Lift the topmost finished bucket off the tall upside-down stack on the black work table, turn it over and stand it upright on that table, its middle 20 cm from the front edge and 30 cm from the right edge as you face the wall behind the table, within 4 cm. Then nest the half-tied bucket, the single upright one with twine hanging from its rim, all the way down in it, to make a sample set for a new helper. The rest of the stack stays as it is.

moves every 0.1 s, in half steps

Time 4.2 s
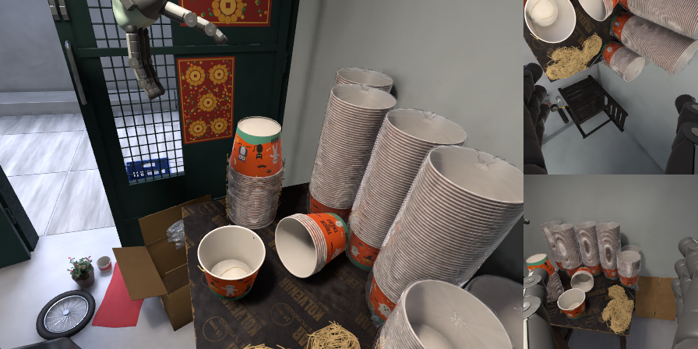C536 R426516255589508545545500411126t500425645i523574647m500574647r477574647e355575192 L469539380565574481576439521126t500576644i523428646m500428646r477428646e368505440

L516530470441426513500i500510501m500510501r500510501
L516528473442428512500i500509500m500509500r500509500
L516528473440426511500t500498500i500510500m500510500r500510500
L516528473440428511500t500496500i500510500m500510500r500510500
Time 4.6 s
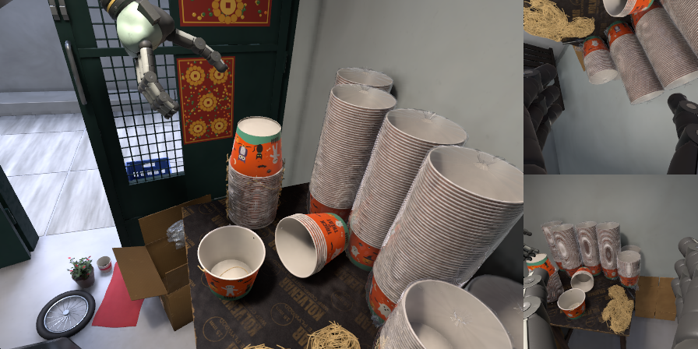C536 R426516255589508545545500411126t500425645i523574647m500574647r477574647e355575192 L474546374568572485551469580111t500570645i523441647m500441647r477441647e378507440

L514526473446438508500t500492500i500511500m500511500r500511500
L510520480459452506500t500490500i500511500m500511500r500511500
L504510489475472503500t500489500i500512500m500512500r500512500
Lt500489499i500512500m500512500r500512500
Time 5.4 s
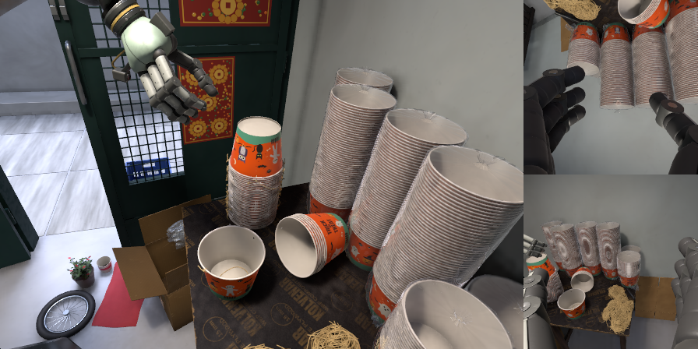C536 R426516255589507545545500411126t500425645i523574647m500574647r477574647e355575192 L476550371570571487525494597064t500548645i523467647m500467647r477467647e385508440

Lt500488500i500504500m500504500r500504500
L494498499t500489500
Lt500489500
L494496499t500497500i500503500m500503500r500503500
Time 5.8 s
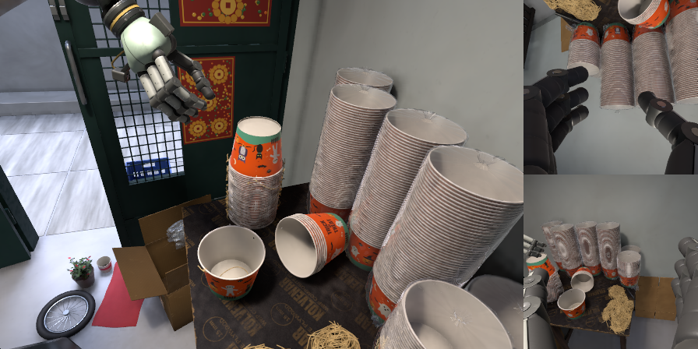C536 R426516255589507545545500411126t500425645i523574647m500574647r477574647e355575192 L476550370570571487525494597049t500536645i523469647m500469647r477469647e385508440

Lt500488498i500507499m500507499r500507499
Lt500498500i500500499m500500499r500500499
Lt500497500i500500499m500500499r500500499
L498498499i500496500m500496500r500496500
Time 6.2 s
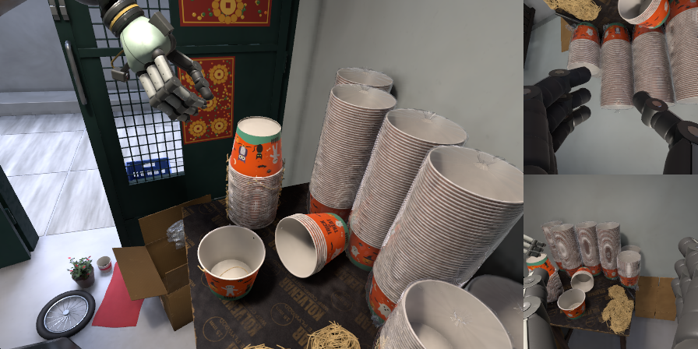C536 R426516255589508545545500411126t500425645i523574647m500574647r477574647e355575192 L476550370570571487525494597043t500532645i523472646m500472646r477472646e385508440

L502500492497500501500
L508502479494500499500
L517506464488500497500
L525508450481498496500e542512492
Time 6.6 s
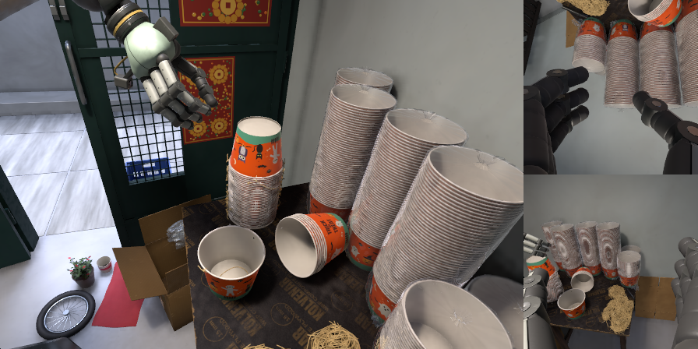C536 R426516255589507545545500411126t500425645i523574647m500574647r477574647e355575192 L479551364570569482525501597045t500532645i523470646m500470646r477470646e389509439

L529512436476496497500e550512490
L532516424469496498500e557522487
L534522413463494499500e563530484
L533526406457490502500e567538482
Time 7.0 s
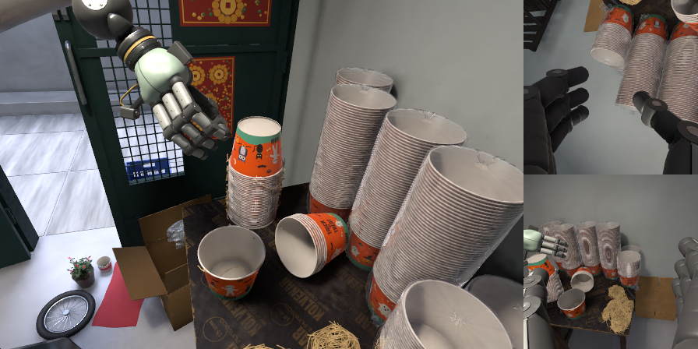C536 R426516255589507545545500411126t500425645i523574647m500574647r477574647e355575192 L487556347572562469520524595045t500532645i523470646m500470646r477470646e402514436

L532532400449486504500e571550475
R497498498 L530536399442480507500e568560473
L526544402438476514500
L523550411436470517500
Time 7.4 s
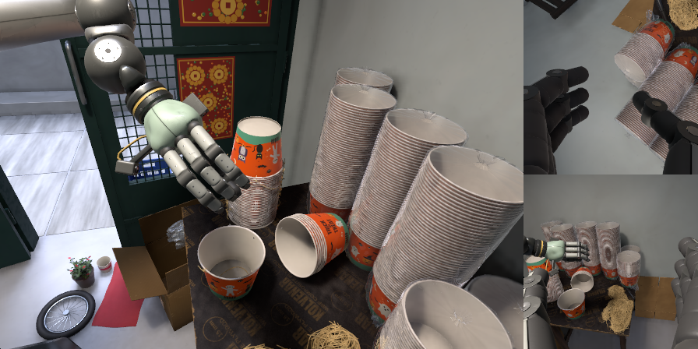C536 R426516255589508545545500411126t500425645i523574647m500574647r477574647e355575192 L495565325573552455502564577045t500532645i523470646m500470646r477470646e417527430

L516560419431464522500e546594462
L512568433428458527500
L509572450428450531500
L511562467429444529500e509614459
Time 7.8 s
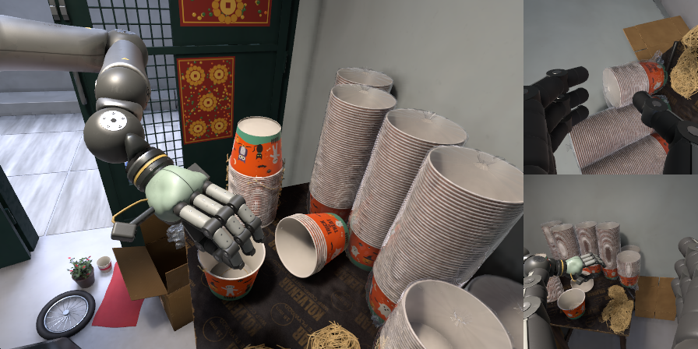C536 R426516255589508545545500411126t500425645i523574647m500574647r477574647e355575192 L498580312579544456466590528045t500532645i523470646m500470646r477470646e425548422

L514542488428440527500e491618460
L520526514427432524500e479612462
L520520537430428523500e472602462
L511532556435428526500e462594463
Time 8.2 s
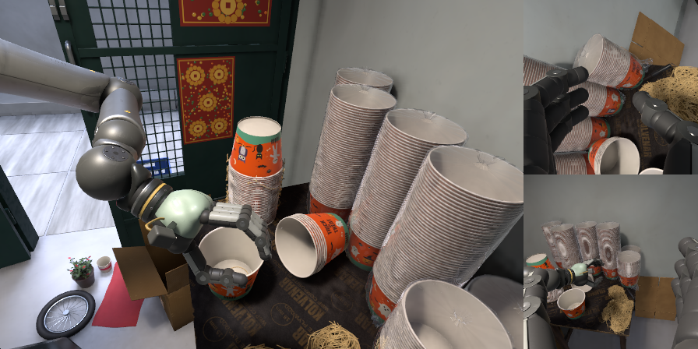C536 R426516255589508545545500411126t500425645i523574647m500574647r477574647e355575192 L502586315588541474452580465045t500532645i523470646m500470646r477470646e420572414

L498550569441428528500e453588465
L484564577446428531500e451574468
L471572579453430532500
L465572574459434529500
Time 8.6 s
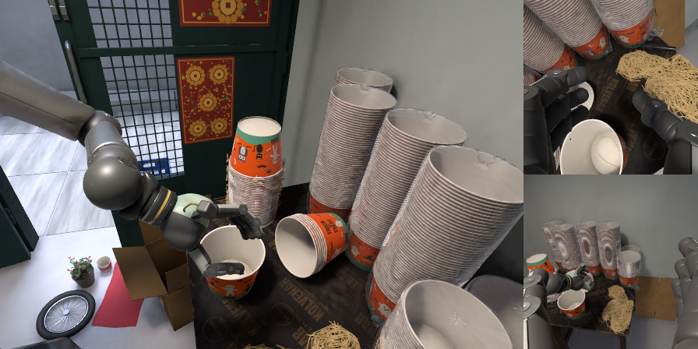C536 R426516255589507545545500411126t500425645i523574647m500574647r477574647e355575192 L499603334580559504475540412045t500532645i523469646m500470646r477470646e407591407

L457570563467442527500e462536482
L455564555474450524500e467528485
L458552542480460521500e472522488
L464540532485468517500e478516489
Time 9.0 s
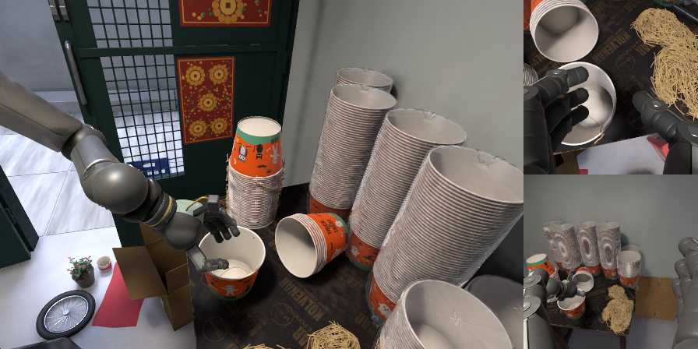C536 R426516255589507545545500411126t500425645i523574647m500574647r477574647e355575192 L489618346564575517503520402045t500532645i523469646m500470646r477470646e398599403

L473526521489478510500
L484514511494488506500
hold
hold
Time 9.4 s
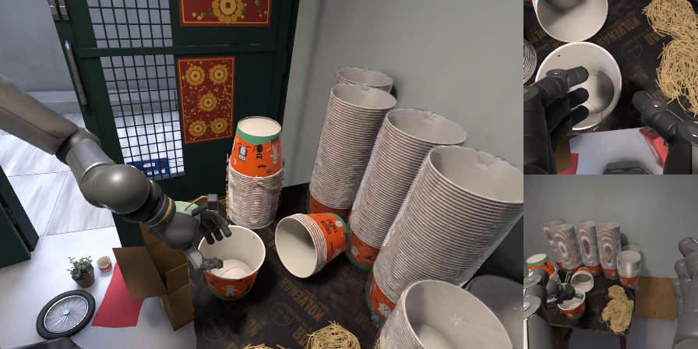C536 R426516255589507545545500411126t500425645i523574647m500574647r477574647e355575192 L486621348560578519511516402045t500532645i523470646m500470646r477470646e395600402

hold
hold
hold
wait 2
L508520502t500498500i500501500m500501500r500501500
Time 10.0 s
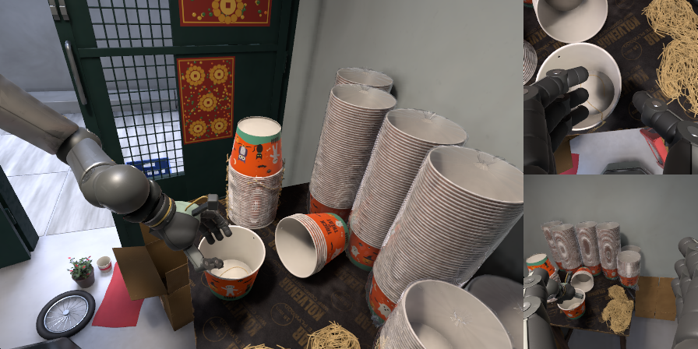C536 R426516255589507545545500411126t500425645i523574647m500574647r477574647e355575192 L487621348560578519510516402045t500532645i523470646m500470646r477470646e395600402

L517546503
L522570502t500495499i500502500m500502500r500502500
L525584501501500498500t500498500
L518580501t500496500i500504500m500504500r500504500
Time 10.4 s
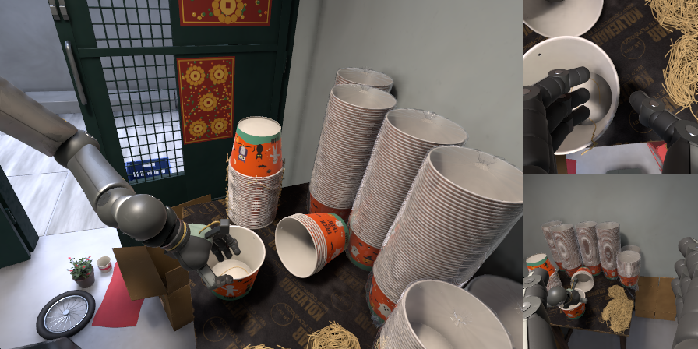C536 R426516255589507545545500411126t500425645i523574647m500574647r477574647e355575192 L492638349560578520511517402040t500529644i523471646m500471646r477471646e394601401

L509572501t500496501i500504501m500504501
L503560499500500500500i500504500m500504500r500504500
L498542499t500496500i500504500m500504500r500504500
L497520501t500496500i500505500m500505500r500504501
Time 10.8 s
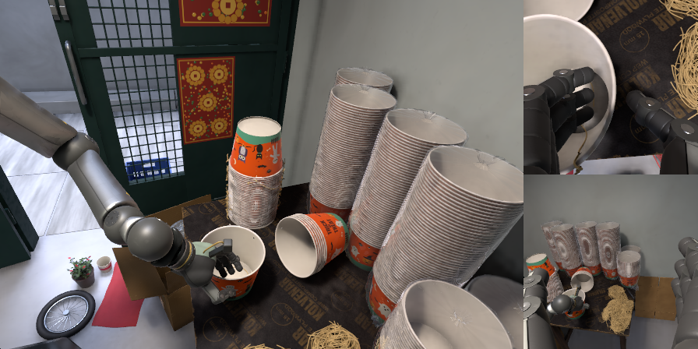C536 R426516255589507545545500411126t500425645i523574647m500574647r477574647e355575192 L493650348560578520511517402032t500525645i523476646m500476646r477476646e394602399

L497506501t500499500i500501500m500501500r500500501
Lt500496499i500501500m500501500r500501500
Lt500499500i500501500m500501500r500502500
Lt500495500i500505500m500505500r500505500
Lr500505500
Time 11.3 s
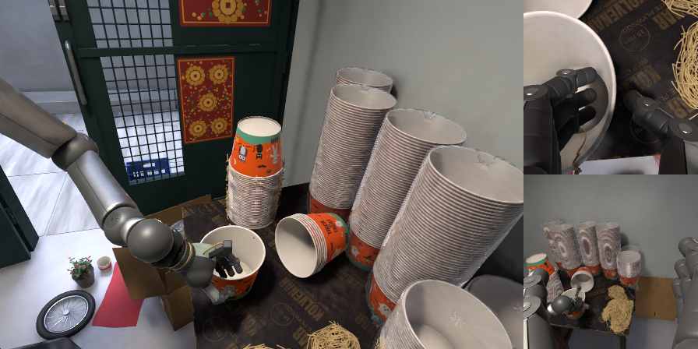C536 R426516255589507545545500411126t500425645i523574647m500574647r477574647e355575192 L493650349560578520511517402026t500522645i523478646m500478646r477478647e394602399

Lt500495500i500505500m500505500r500505500
Lt500495500i500505500m500505500r500505500
Lt500495500i500505500m500505500r500505500
Lt500495500i500505500m500505500r500505500
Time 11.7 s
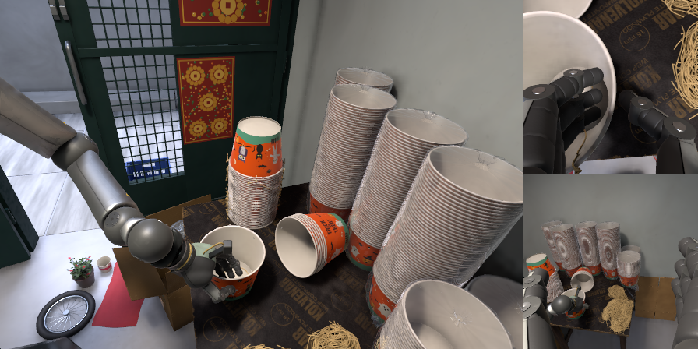C536 R426516255589507545545500411126t500425645i523574647m500574647r477574647e355575192 L493650349560578520511517402014t500516645i523484647m500484647r477484647e394602399

Lt500495500i500505500m500505500r500505500
Lt500495500i500505500m500505500r500505500
Lt500495500i500505500m500505500r500505500
Lt500495500i500505500m500505500r500506500
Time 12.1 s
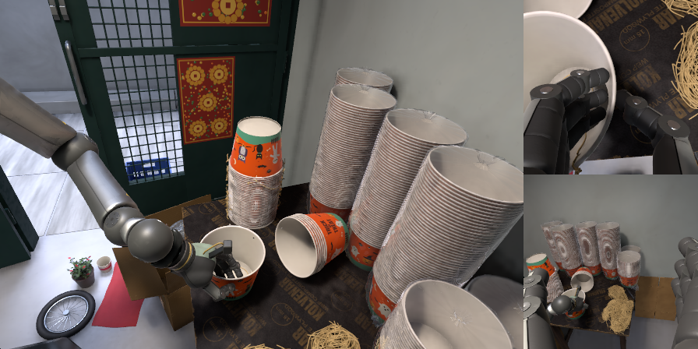C536 R426516255589507545545500411126t500425645i523574647m500574647r477574647e355575192 L493650349560578520511517402005t500512645i523489647m500489647r477489647e394602399

Lt500495500i500505500m500505500r500506500
Lt500499500i500501500m500501500r500501500
Lt500496498i500502499m500501499r500502498
Lt500493496i500503498m500502498r500503497
Lt500492495i500504497m500503498r500504497
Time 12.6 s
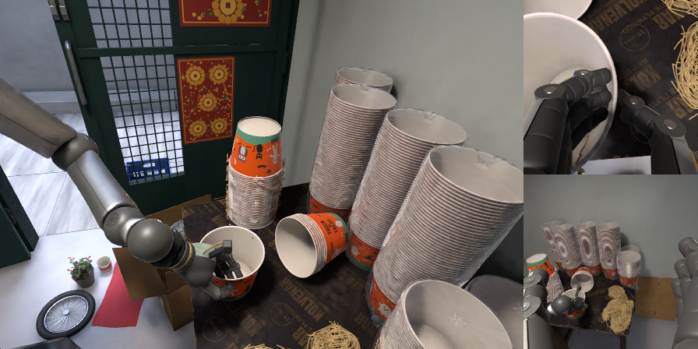C536 R426516255589507545545500411126t500425645i523574647m500574647r477574647e355575192 L493650349560578520511517402000t500509645i523492647m500493646r477492647e394602399

Lt500493496i500504498
L498496499t500493497i500505498m500503499r500505499
L499486497504500500500
L497474498511500502500
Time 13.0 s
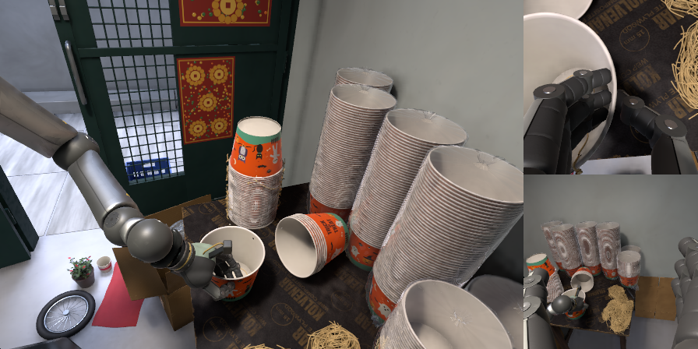C536 R426516255589507545545500411126t500425645i523574647m500574647r477574647e355575192 L493649348560577521511518402000t500508644i523492646m500494646r477492647e395602400

L495468501515500502500
L490468508517500503500
L479472527515496502500
L468478546512494503500
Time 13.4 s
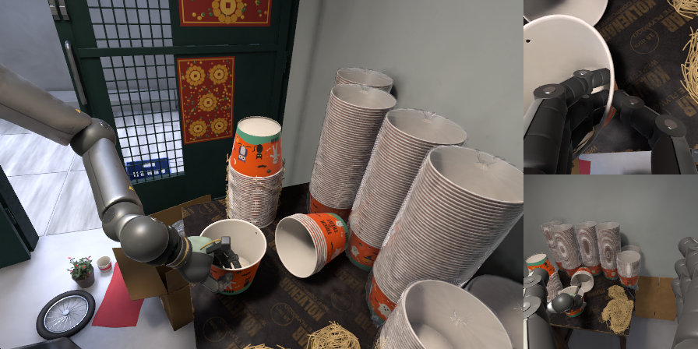C536 R426516255589507545545500411126t500425645i523574647m500574647r477574647e355575192 L491643351558575530511530405000t500508644i523492646m500494646r477492647e404594405

L467488548508494502500
L472496535504494500500
L483498520
hold
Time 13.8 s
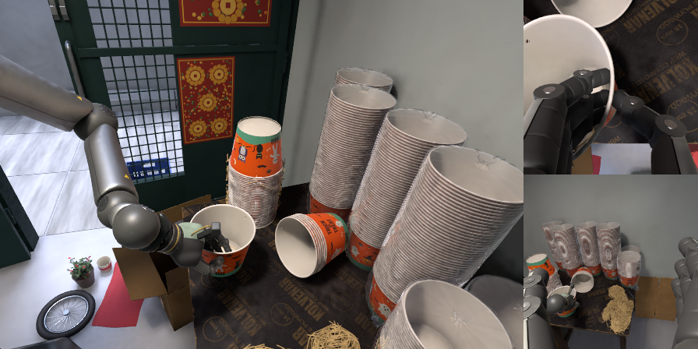C536 R426516255589507545545500411126t500425645i523574647m500574647r477574647e355575192 L486641359557574536515534407000t500508644i523492646m500494646r477492647e404589412

hold
hold
hold
hold
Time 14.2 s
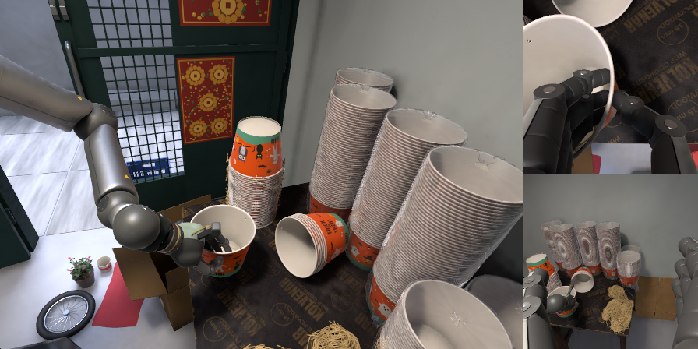C536 R426516255589507545545500411126t500425645i523574647m500574647r477574647e355575192 L486641359556574536515534407000t500508644i523492646m500494646r477492647e404589412

hold
hold
hold
L484500516
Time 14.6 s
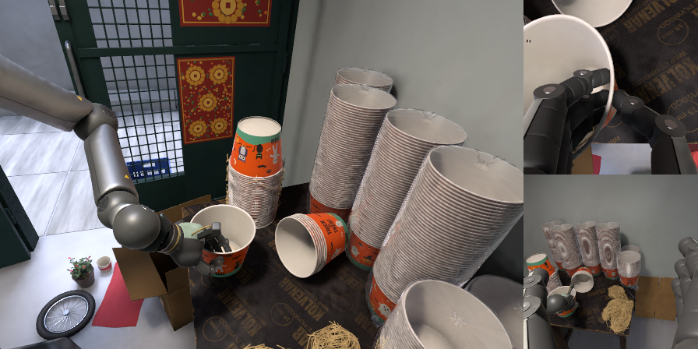C536 R426516255589507545545500411126t500425645i523574647m500574647r477574647e355575192 L485641360557574536515534407000t500508644i523492646m500494646r477492647e404589412

L470506534
L463518543
L463530538
L476534525
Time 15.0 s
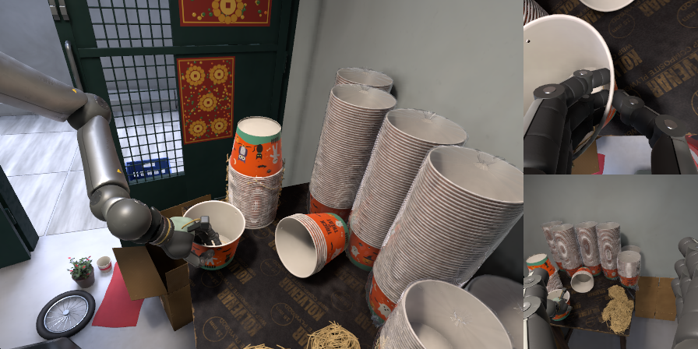C536 R426516255589507545545500411126t500425645i523574647m500574647r477574647e355575192 L478647368557574536514534407000t500508644i523492646m500494646r477492647e397586418

L489530510t500495498i500504498m500502499r500504498
L497518501t500498500i500501500m500501500r500501500
L498504499t500501500i500499500m500499500r500499500
hold
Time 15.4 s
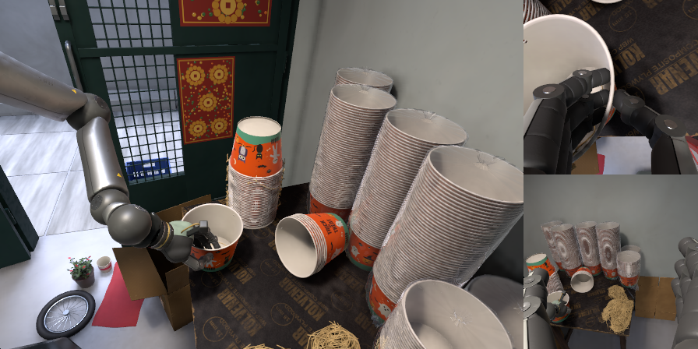C536 R426516255589508545545500411126t500425645i523574647m500574647r477574647e355575192 L478650368557574536515534407000t500509645i523491647m500493646r477492647e397586419

Lt500501500i500499500m500499500r500499500
Lt500501500i500499500m500499500r500499500
Lt500503500i500497500m500497500r500497500
Lt500508500i500493500m500493500r500493500
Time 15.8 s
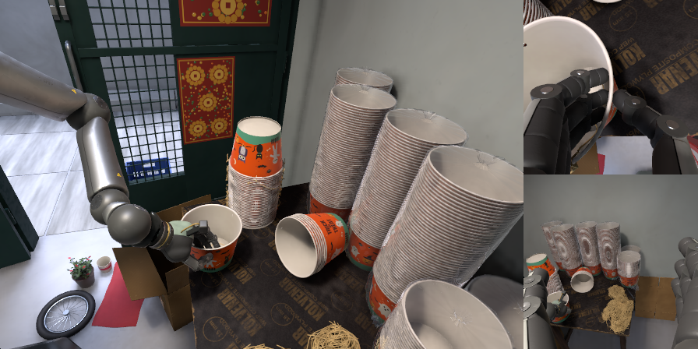C536 R426516255589507545545500411126t500425645i523574647m500574647r477574647e355575192 L478650369557574536515534407002t500511645i523489647m500491646r477489647e397586419

Lt500511500i500491500m500489501r500490500
hold
Lm500493500
hold
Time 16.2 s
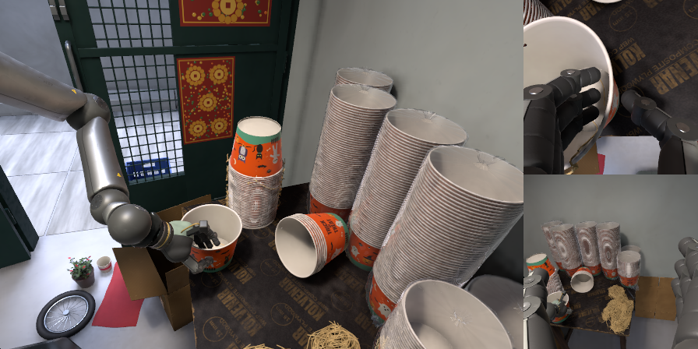C536 R426516255589507545545500411126t500425645i523574647m500574647r477574647e355575192 L478650369557574536515534407022t500521645i523481647m500481647r477481647e397586419

Lm500498500
hold
hold
Lr500500499
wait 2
L497476501t500504500i500496500m500497500r500496500
L497450501t500507500i500493500m500494500r500493500
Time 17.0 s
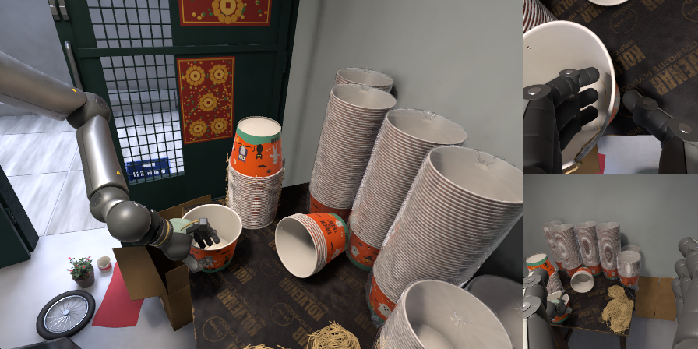C536 R426516255589507545545500411126t500425645i523574647m500574647r477574647e355575192 L478648369557574536515534407025t500522645i523480647m500479647r477480646e396585419

L497432501t500510500i500490500m500490500r500490500
L498428503t500511500i500489500m500489500r500489500e494492510
L498450503499498497500t500512500i500488500m500488500r500488500e505490508
Lt500513500i500488500m500488500r500488500e521488503
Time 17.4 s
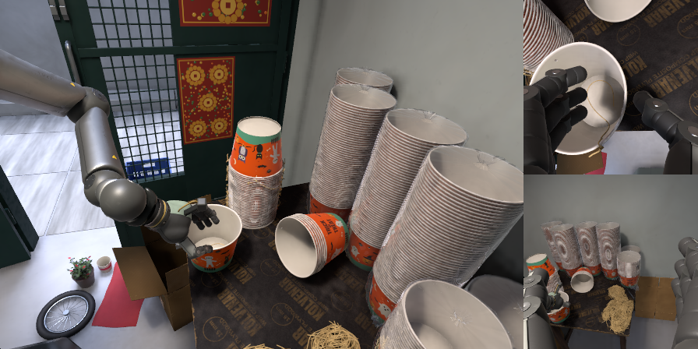C536 R426516255589507545545500411126t500425645i523574647m500574647r477574647e355575192 L477635369557574536515533407051t500534645i523466647m500466647r477466646e396583421

Lt500513500i500488500m500488500r500488500e530488497
Lt500513500i500488500m500488500r500488500e529488494
Lt500513500i500488500m500488500r500488500e532488494
Lt500513500i500488500m500488500r500488500e532488494
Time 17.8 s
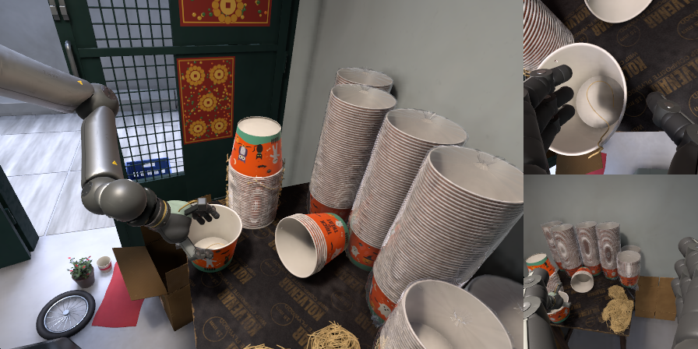C536 R426516255589507545545500411126t500425645i523574647m500574647r477574647e355575192 L478635369557574536516533407079t500549645i523452647m500452647r477452647e402580421

Lt500513500i500488500m500488500r500488500e531488491
Lt500508500i500499499m500499499r500499500e531488491
L498480520502500492500t500501500i500500499m500500499r500501500
L498456550502498480500t500501500i500499500m500498500r500498500
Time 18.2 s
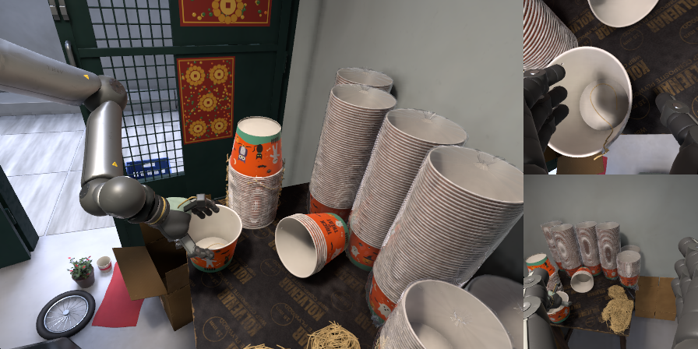C536 R426516255589507545545500411126t500425645i523574647m500574647r477574647e355575192 L478632372560571536517533407091t500556645i523447647m500447646r477447647e408575421

L498460566501496475500t500505500i500493500m500493500r500493500
L497482563501496475500t500509500i500490500m500490500r500490500
L498494562501498475500t500511500i500489500m500489500r500489500
L499496567500498472500t500512500i500488500m500489500r500488500e511450513
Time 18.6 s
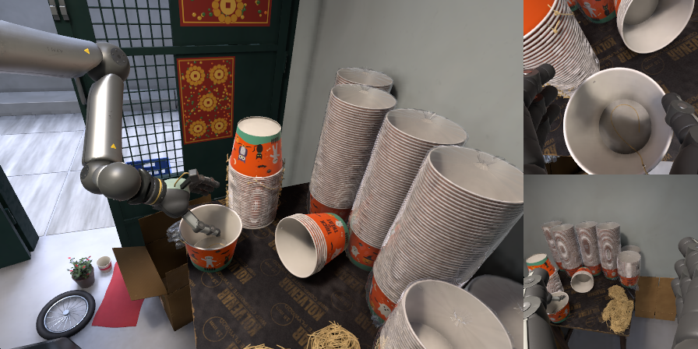C536 R426516255589507545545500411126t500425645i523574647m500574647r477574647e355575192 L478628387572558538525529408112t500565645i523436647m500435647r477436647e410558429

L497496587497498466500m500489500r500488500
L499492595498500461500t500509499i500489498m500489498r500489498
L496496577498500468500t500512496i500489496m500489496r500490496
L499496553497500477500t500514494i500487494m500489494r500490494
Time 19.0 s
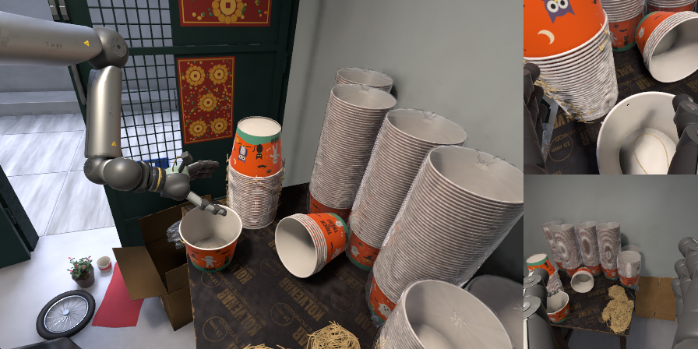C536 R426516255589507545545500411126t500425645i523574647m500574647r477574647e355575192 L479627404584540536531519407126t500577644i523423645m500422644r477422645e410550432

L500496539497502482500t500515491i500488492m500488492r500489492e479500511
L499498541497502482500t500514490i500488491m500488491r500488491e466510514
L495498551496500479500t500514490i500488492m500488492r500487492e463512515
L497494571494502471500t500514489i500487492m500487492r500486492e456514515
